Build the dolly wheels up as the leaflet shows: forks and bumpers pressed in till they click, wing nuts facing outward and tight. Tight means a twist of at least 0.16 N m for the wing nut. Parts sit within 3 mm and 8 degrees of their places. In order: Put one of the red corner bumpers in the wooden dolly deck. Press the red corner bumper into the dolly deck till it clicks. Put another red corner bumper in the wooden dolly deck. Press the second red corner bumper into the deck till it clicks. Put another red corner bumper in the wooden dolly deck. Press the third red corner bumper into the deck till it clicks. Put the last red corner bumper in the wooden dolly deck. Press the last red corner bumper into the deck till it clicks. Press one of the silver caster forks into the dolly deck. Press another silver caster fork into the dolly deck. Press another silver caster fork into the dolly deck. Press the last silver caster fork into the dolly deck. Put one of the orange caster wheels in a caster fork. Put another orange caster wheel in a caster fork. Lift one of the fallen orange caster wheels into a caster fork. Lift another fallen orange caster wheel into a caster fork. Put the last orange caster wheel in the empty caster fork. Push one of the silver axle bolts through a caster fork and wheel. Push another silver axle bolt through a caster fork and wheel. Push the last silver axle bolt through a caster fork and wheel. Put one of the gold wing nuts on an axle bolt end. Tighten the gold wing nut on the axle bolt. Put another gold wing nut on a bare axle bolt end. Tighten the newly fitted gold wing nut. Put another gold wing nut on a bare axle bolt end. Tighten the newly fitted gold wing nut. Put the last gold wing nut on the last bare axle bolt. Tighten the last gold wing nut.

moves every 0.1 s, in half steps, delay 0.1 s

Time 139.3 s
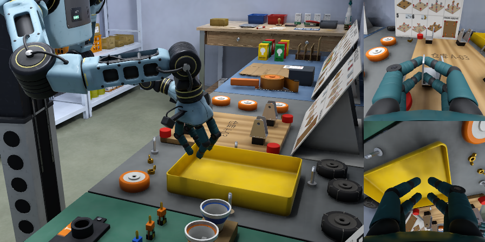C520 R509595464516597517426500567013t518486631i519514631m481514631r481486631e424545453 L518602586590527466466496406000t519505627i519493629m481491630r481503627e399574632

L498512502
L498508502
L498508502498502502500
hold
L498514502
L498520502
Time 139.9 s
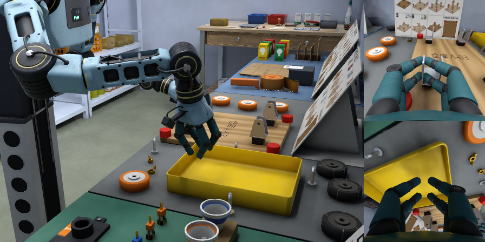C520 R509595464516597517426500567013t518486631i519515631m481514631r481486631e424546453 L518602586590527466466495406000t519505627i519493629m481491630r481503627e398574632

hold
hold
hold
hold
L498514500
L498508500500502502500
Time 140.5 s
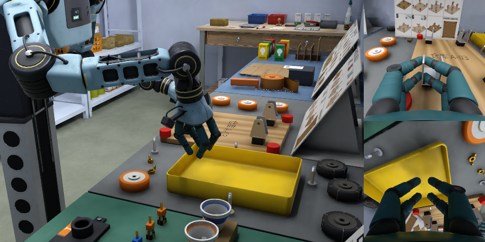C520 R509595464516597517426500567013t518486631i519514631m481514631r481486631e424545453 L518602586590527466466495406000t519505627i519493629m481491630r481502627e399574632

hold
L498510500498502500500
L498516500
L496522499
hold
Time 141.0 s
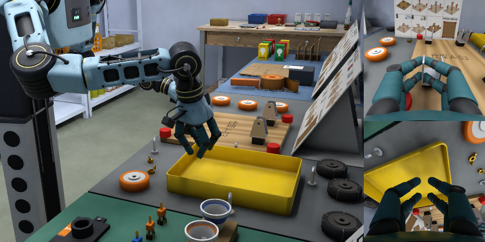C520 R509595464516597517426500567013t518486631i519514631m481514631r481486631e424545453 L518602586590526465465495406000t519505627i519492629m481491630r481502626e399574633

hold
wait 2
L498506500
L498492502
L498490502
hold
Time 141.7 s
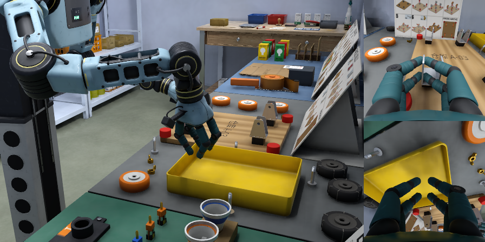C520 R509595464516597517426500567013t518486631i519514631m481514631r481486631e424546453 L518602586590527465465495406000t519505627i519492629m481490630r481502626e399574633

hold
hold
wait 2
L491498503t500489494i500521487m500523487r500483489
L487502504t501500500i500499500m500501500r500501500
Lt500502500i500498500m500498500r500502500
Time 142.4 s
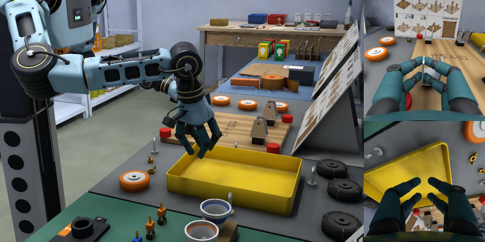C520 R509595464516597517426500567013t518486631i519515631m481514631r481486631e424545453 L518602586590527465465495406000t519505627i519492630m481490630r481503627e398574633

L485502504t500502500r500502500
L474496508m500500499
L464488513i500501499
L459468516t500499500
L459448516
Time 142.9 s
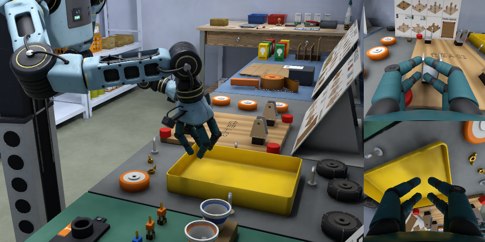C520 R509595464516597517426500567013t518486631i519514631m481514631r481486631e424545453 L515601587590526465465495406002t519507627i519489630m481486631r481505627e395573634

L470426514t500501501i500499500m500500499r500502501e469484520
L482416509t500505502i500497501m500499500r500506503e481490517
L493416505t500506503i500496501m500498500r500508503e494496513
L498428502t500506503m500498501r500507503e501498508
L498450502t500504502r500505502
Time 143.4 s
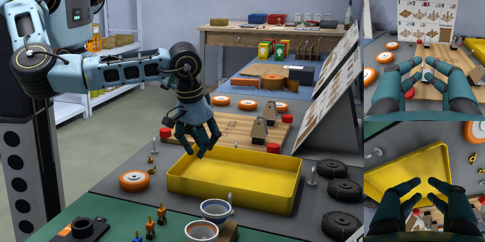C520 R509595464516597517426500567013t518486631i519514631m481514631r481486631e424546453 L510588589590527465465495407006t519510629i519488630m481487630r481509629e390570637

L498472502t500503501i500498501r500504502
hold
hold
Lr500501500
hold
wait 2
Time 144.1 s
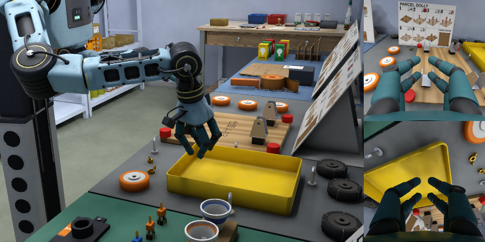C520 R509595464516597517426500567013t518486631i519514631m481514631r481486631e424545453 L510582589590526465465495407014t519515631i519485631m481485631r481515631e390570638

L499500504
hold
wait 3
B502502497
B506507487
B513514472
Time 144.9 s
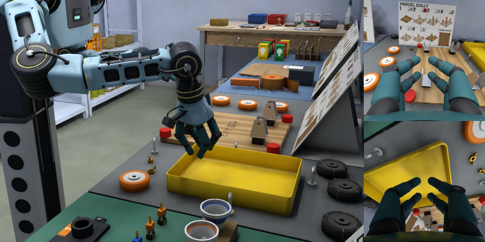C520 R509595464516597517426500568013t518486631i519515631m481514631r481486631e424545453 L510582589590526465465495407014t519515631i519485631m481485631r481515631e390570639

B521522457
B528528444
B533533434
B537536427
B539538424
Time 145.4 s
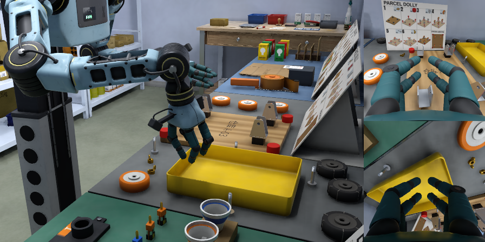C520 R504595456518597514438500578013t518486631i519515631m481514631r481486631e418545459 L525582580583526451450495413014t519515631i519485631m481485631r481515631e414570648

B539538423
B538536425
B535534431
B530530441
B523524452
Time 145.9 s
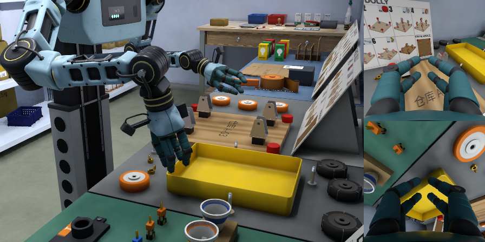C520 R494595445521597509461500592013t518486631i519514631m481514631r481486631e411545470 L546582559567527431429494429014t519515631i519485631m481485631r481515631e457570653

B517517466
B509509481
hold
hold
hold
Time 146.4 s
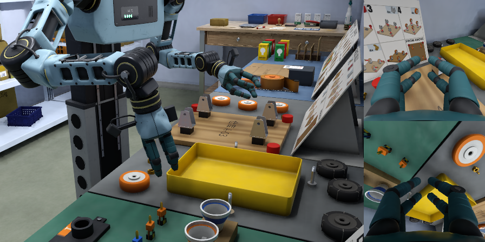C520 R489595442522597507471500596013t518486631i519514631m481514631r481486631e409545475 L553582549559527424422494437014t519515631i519485631m481485631r481515631e474570652

hold
hold
L540496500513500510500t500506500i500494500m500494500r500506500
L579488500527500520500t500518500i500482500m500482500r500518500
L624480509544500531500t500529500i500471500m500470500r500529500
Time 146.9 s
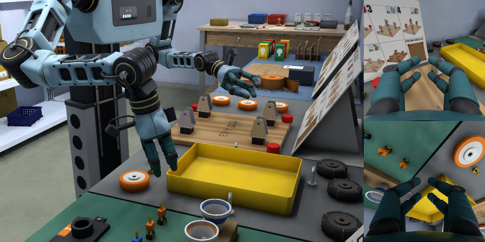C520 R488595441522597507471500596013t518486631i519514631m481514631r481486631e410545475 L553582548559528424422494437015t519516631i519484631m481485631r481516631e475570652

L650478525555502539500t500530500i500469500m500468500r500531500
L655478558560502543500
L648478591562502546500i500487499
L631480621564502548500e671434491
L617482639564502548500e650422496
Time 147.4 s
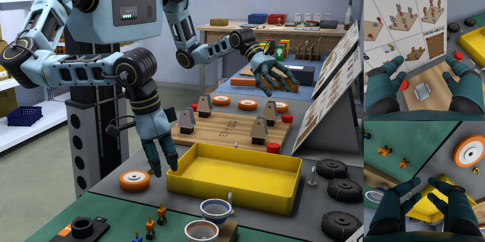C520 R489595441522597507471500596013t518486631i519514631m481514631r481486631e409545475 L580581554547564440423497437082t519550631i519451632m481451631r481549631e510571646

L601490651564502548500e630416499
L588500657564502548500
L565522661563502550500
L538542662563502550500
L497568651563502550500
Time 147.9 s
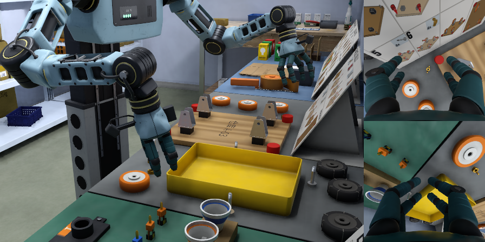C520 R488595442522597507471500596013t518486631i519514631m481514631r481486631e409545475 L599581583521594473422499438085t519550631i519449631m481449631r481551631e534556646

L465584636564502548500e522468515
L449584610555502541500e513476518
L453572582544502531500e511478518
L466548552530502519500
hold
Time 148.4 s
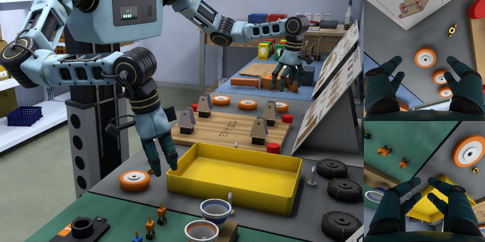C520 R488595442522597507471500596013t518486631i519514631m481514631r481486631e409545475 L595595608492599510421499439085t519550631i519449631m481449631r481551631e540549650

L490510511
L495504503502500502500
hold
hold
hold
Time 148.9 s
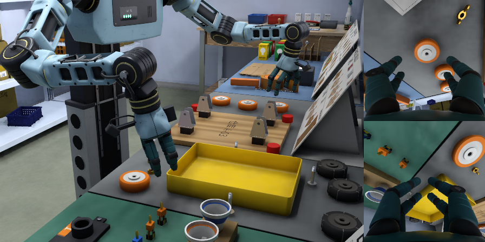C520 R488595442522597507471500596013t518486631i519514631m481514631r481486631e409545475 L593598612487598517421500439085t519550631i519449631m481449631r481551631e540548650

hold
L498498502
hold
L496498499
L496498499
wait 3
L492528501
L488554498
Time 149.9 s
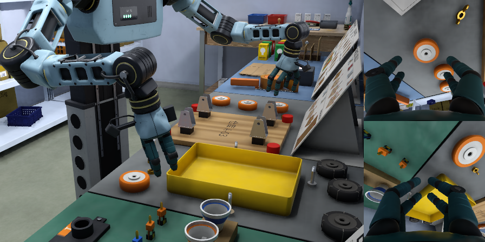C520 R488595442522597507471500596013t518486631i519514631m481514631r481486631e409545475 L593598611487598517421500439085t519550631i519449631m481449631r481551631e540548650

L486572498
L490572499500500498500
L494564501
L496558501
L498544502
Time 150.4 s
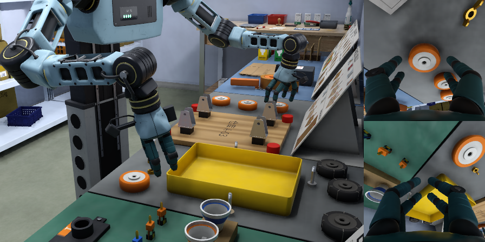C520 R488595442522597507471500596013t518486631i519515631m481514631r481486631e409545475 L591610611487598517421500439085t519550631i519449631m481449631r481551631e538551649

L498530502
hold
hold
hold
hold
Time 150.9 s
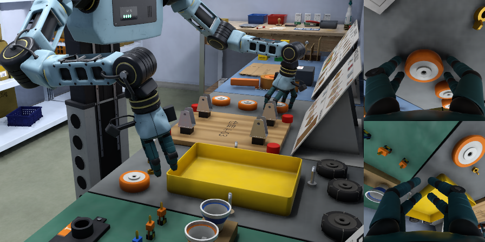C520 R488595442522597507471500596013t518486631i519515631m481514631r481486631e409545475 L591616611488598517421500439085t519550631i519449631m481449631r481551631e537553648

Lt500494500i500506500m500506500r500495500
Lt500488500i500512500m500512500r500489500
Lt500488500i500512500r500489500
Lt500490500i500512500m500511500r500489500
Lt500495500i500505500m500504500r500496500
Lt500501500i500499500m500499500r500495500
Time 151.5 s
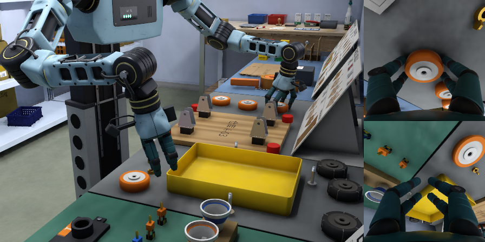C520 R488595442522597507471500596013t518486631i519515631m481514631r481486631e409545475 L591616611488598517421500439065t519540631i519459631m481459631r481540631e537553648

Lt500497500i500505500m500505500
Lt500491499i500514499m500513499r500488499
Lt500486498i500523497m500522497r500481497
Lt500485498i500523497m500522497r500479497
L498498500
L498488500
L498476500
L498456502
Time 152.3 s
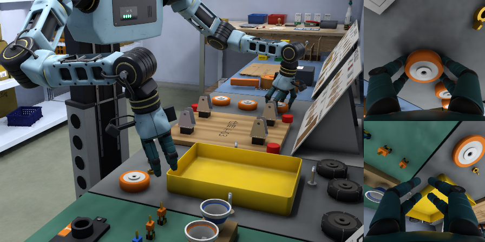C520 R488595442522597507471500596013t518486631i519514631m481514631r481486631e409545475 L591615611488598517421500439062t519538631i519460631m481462631r481538631e537553648

L498442502
L498450502
hold
hold
hold
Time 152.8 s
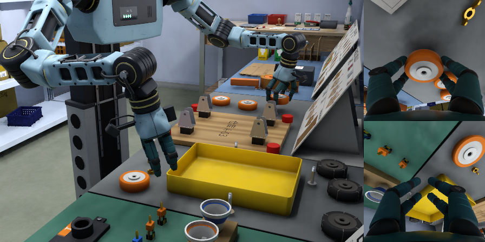C520 R488595442522597507471500596013t518486631i519515631m481514631r481486631e409545475 L591607611488598517421501439062t519538631i519460631m481462631r481538631e538551650

hold
hold
L495474493483510508500
L494448485464520513500
L491418478442532520500e503476531
L488402472430540520500e506464541
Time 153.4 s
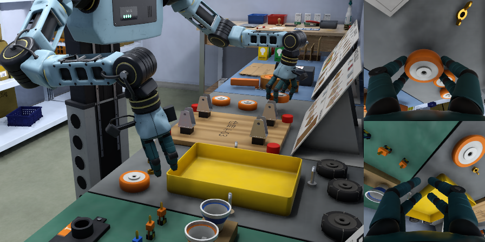C520 R488595442522597507471500596013t518486631i519515631m481514631r481486631e409545475 L591604610485598511419494442062t519538631i519460631m481462631r481538631e538550651

L484396461420544518500e504466539
L479398448415546514500e503468535
L472412433412544509500e495490519
L468430418408542504500e487512504
L462454405407538498500
